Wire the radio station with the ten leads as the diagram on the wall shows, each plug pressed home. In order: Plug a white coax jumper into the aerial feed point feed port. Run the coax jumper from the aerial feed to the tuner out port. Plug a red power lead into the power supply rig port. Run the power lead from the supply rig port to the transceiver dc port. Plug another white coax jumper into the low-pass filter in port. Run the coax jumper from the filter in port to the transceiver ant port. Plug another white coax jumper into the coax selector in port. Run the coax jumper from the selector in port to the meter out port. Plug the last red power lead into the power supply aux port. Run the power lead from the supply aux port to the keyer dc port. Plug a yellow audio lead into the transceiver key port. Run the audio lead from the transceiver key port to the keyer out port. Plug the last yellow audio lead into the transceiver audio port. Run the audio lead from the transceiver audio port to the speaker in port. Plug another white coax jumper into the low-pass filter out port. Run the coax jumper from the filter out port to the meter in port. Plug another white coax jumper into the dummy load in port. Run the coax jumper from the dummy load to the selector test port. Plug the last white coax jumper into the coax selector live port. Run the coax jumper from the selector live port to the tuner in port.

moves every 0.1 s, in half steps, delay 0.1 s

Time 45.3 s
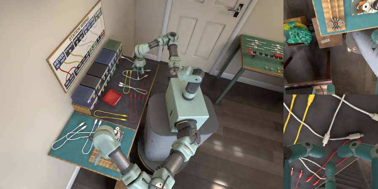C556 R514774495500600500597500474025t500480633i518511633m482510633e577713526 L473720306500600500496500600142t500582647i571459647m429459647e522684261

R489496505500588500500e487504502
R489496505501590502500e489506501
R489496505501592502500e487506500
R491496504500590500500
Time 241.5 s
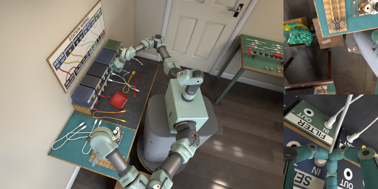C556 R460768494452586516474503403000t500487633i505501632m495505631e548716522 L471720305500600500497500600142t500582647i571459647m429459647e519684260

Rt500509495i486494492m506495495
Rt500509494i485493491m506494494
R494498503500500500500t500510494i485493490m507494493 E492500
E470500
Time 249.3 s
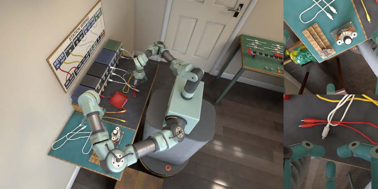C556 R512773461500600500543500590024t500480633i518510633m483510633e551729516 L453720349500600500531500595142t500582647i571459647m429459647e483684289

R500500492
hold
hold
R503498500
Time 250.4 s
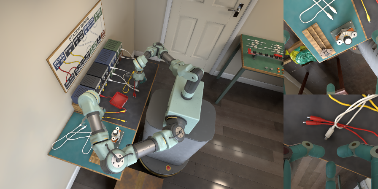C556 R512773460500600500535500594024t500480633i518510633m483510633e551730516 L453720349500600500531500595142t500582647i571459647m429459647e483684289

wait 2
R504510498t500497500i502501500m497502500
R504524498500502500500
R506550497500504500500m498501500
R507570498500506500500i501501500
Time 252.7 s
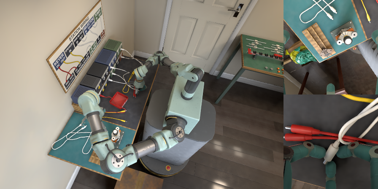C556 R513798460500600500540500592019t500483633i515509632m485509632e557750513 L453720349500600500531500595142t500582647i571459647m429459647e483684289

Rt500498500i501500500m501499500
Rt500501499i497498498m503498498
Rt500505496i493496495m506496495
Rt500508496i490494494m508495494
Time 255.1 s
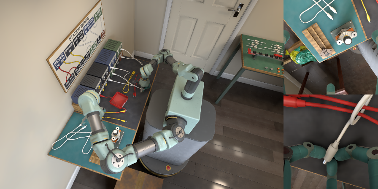C556 R524798463500600500539500592016t500481632i512509631m489508630e568748518 L453720349500600500531500595142t500582647i571459647m429459647e483684289

R501482499t500498500
R500468500500502500500
R497454500500512500500t500501500i502501500m497501501
R494444500500528500500t500501500i503501501m496501501
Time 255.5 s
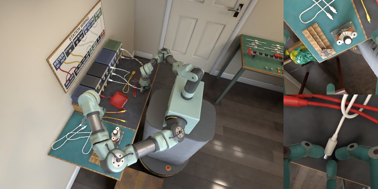C556 R524794463500600500541500591019t500480632i514509631m487509631e566745518 L453720349500600500531500595142t500582647i571459647m429459647e483684289

R489440500500552500500m496501501
R484440499500572500500i502500501m497500501
R480442500500586500500
R479442499500594500500i501500501m499500501
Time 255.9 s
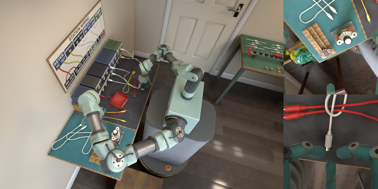C556 R521783463500600500576500565023t500480632i516510632m483509632e562735520 L453720349500600500531500595142t500582647i571459647m429459647e483684289

R479444499500594500500
R480446500501590499500
R484456499501572499500
R489468500500552500500
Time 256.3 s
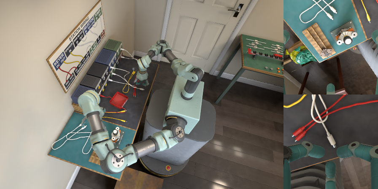C556 R517776464500600500597500525023t500480632i517510633m483510632e558725520 L453720349500600500531500595142t500582647i571459647m429459647e483684289

R496482499500530500500
hold
hold
hold
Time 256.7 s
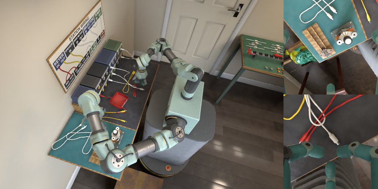C556 R517774463500600500599500512023t500480632i517510633m483510632e557722520 L453720349500600500531500595142t500582647i571459647m429459647e483684289

hold
R499508499500496500500
R500524497500492500500
R498550496499488501500
R497570494500484503500
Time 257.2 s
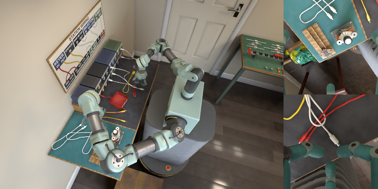C556 R516779463500600500599500517023t500480632i517510633m483510632e557725519 L453720349500600500531500595142t500582647i571459647m429459647e483684289

R496580493500482503500e501576487
R496580493500482500500
R497568494500486500500
R500552494
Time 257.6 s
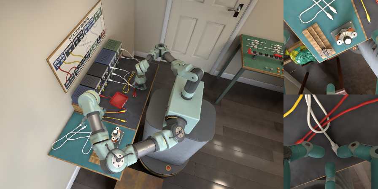C556 R515791462500600500597500525023t500480632i517510633m483510632e558737518 L453720349500600500531500595142t500582647i571459647m429459647e483684289

R501538499501496501500
R501530499
R503522500
R501514499
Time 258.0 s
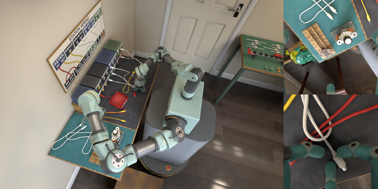C556 R515797462500600500596500527023t500480632i517510633m483510632e559742517 L453720349500600500531500595142t500582647i571459647m429459647e483684289

hold
R501500499
Ri501500500
hold
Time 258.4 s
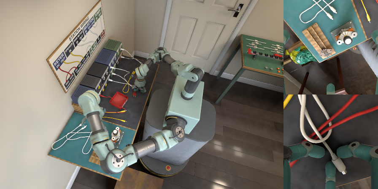C556 R515798462500600500596500527023t500480632i517510632m483510632e559742516 L453720349500600500531500595142t500582647i571459647m429459647e483684289

hold
hold
Rt500505501i497497501m504498501
hold
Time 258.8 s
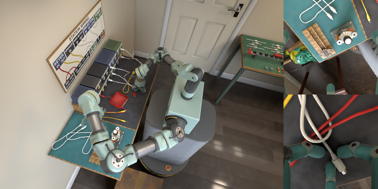C556 R515798462500600500596500527020t500483633i516509633m484509632e559742516 L453720349500600500531500595142t500582647i571459647m429459647e483684289

Ri496498500
Rt500504500i495498500m504497500
Rt500504500i500501500m501500500
Rt500504500
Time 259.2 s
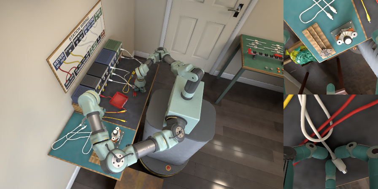C556 R515798462500600500596500527013t500488633i514508633m486508633e559742517 L453720349500600500531500595142t500582647i571459647m429459647e483684289

Rt500505500i501501500m500501500
Rt500505500
Rt500505500
Rt500505500
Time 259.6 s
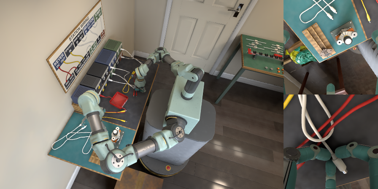C556 R515798462500600500596500527010t500493633i515508633m486508633e559742516 L453720349500600500531500595142t500582647i571459647m429459647e483684289

Rt500502498i496498498m503498498
Rt500505496i491495495m509495495
Rt500508493i486492491m514492491
Ri486492490m513493491
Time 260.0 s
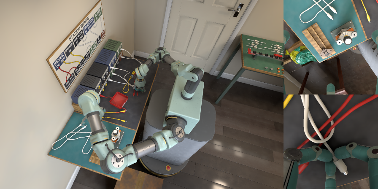C556 R515798462500600500596500527004t500496631i513508632m490505630e559743516 L453720349500600500531500595142t500582647i571459647m429459647e483684289

R500496500t500505496i490494494m507497496
R497494500t500505497
R489490503
R480490503
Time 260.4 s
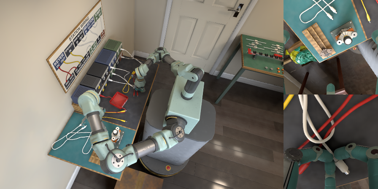C556 R514798462500600500596500527003t500496631i512508632m491504630e559742516 L453720349500600500531500595142t500582647i571459647m429459647e483684289

R473482505
R472472506
R476460505
R486452503
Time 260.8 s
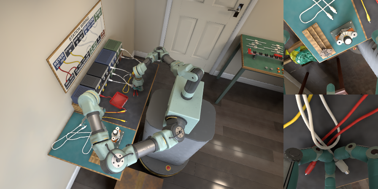C556 R509793463500600500596500527003t500496631i512508632m491504630e556740516 L453720349500600500531500595142t500582647i571459647m429459647e483684289

R497458500
R501472501
R503488500
hold
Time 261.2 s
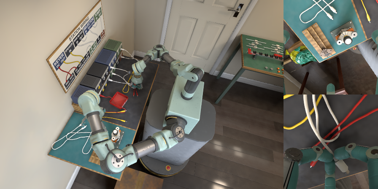C556 R509789463500600500596500527003t500496631i512508632m491504630e554736516 L453720349500600500531500595142t500582647i571459647m429459647e483684289

hold
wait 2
R496484502t500509493i486491490m511495492
R489468503t500510492i484490488m512494490
R479444508499506501500m513494490
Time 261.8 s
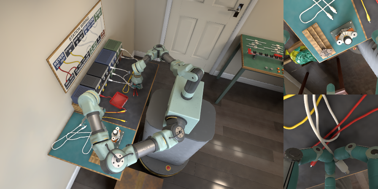C556 R508786464500600500596500527002t500496631i511508632m492504630e554734516 L453720349500600500531500595142t500582647i571459647m429459647e483684289

R472432509499516501500
R468436511500538503500t500510493
R469452509500560506500
R472468509500580508500
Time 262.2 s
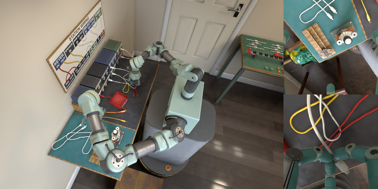C556 R503777465498600500600502509001t500497631i511508632m492504630e551726517 L453720349500600500531500595142t500582647i571459647m429459647e483684289

R472480509500590508500
R473484511499596510500t500511492i484489487m513493489
R473486508496596510500t500512490i482488485m515492487e490482496
R475486509495596511500t500514489i480487483m517491485e493482496
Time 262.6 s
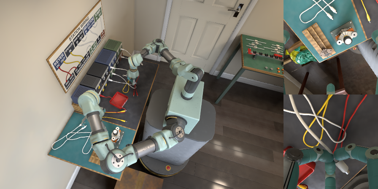C556 R498774467493600502589507456001t500497631i511508631m492504630e550721516 L453720349500600500531500595142t500582647i571459647m429459647e483684289

R475486509495596511500t500514488i480487482m518490484e494486497
R475484509495598511500t500514489i481488483
R475486509492598512500m518490484
R476488508492596512500
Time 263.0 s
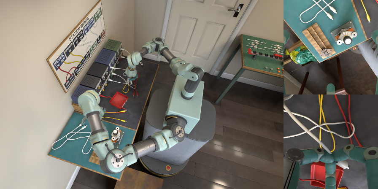C556 R492772469488599504544509411000t500499631i509507631m493504630e549718516 L453720349500600500531500595142t500582647i571459647m429459647e483683289

R475486509490596513500
R473486508488596513500t500514488i481487482m519490483
R473486508488596513500
R473486508486596514500
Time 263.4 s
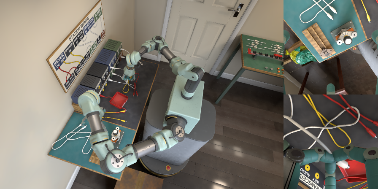C556 R488770470484599505495505400000t500499631i509507631m493503631e548714516 L453720349500600500531500595142t500582647i571459647m429459647e483683289

R475486509486596514500i480487481m519490482
R475486509483596515500
R475484509482594516500
R475484509482594516500
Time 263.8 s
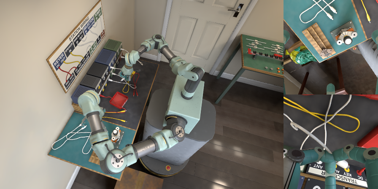C556 R483768472479597507442493419000t500499631i509507631m493503631e547710515 L453720349500600500531500595142t500582647i571459647m429459647e483683289

R475486509481594515500
R473488508479592516500
R471490511479588516500
R459498514482572513500
